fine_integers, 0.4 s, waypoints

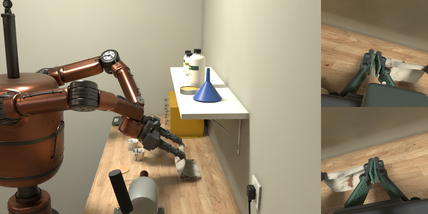R 759 -143 131, 86 0 -51, 0 -100 0, 1. L 758 27 131, 86 0 -51, 0 -100 0, 7. Camera 649 -1678 811, 1 96 -28, 100 -2 -1
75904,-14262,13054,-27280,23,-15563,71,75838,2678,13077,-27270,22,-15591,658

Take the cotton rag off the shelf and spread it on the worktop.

69743,-14248,6836,-28714,-9,-12831,0,69674,2684,6864,-28642,-73,-12817,673
